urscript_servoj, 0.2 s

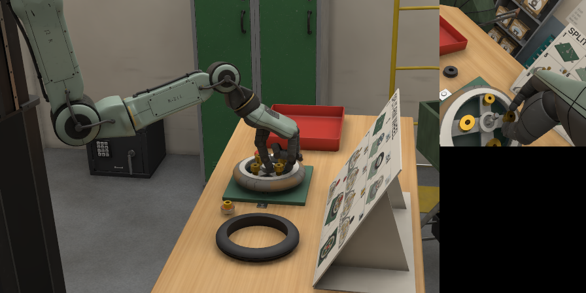R joints -44 1 103 -14 -69 23, 466 333 74, 1 1 -100, 93 37 1, 14, tips 19 33 149, 21 79 150, 8 52 90, -14 48 80. Torso joints 828. Camera 1049 -1080 804, -42 81 -41, 89 45 -5
servoj([-0.7679, 0.0211, 1.7946, -0.2450, -1.2094, 0.4039])
rq_move(225)
set_thumb([0.019, 0.033, 0.149])
set_index([0.021, 0.079, 0.150])
set_middle([0.008, 0.052, 0.090])
set_ring([-0.014, 0.048, 0.080])
set_torso([0.828])

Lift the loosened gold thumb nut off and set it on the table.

servoj([-0.7678, 0.0212, 1.7948, -0.2440, -1.2098, 0.4019])
rq_move(238)
set_thumb([0.019, 0.038, 0.149])
set_index([0.021, 0.074, 0.150])
set_ring([-0.014, 0.049, 0.079])
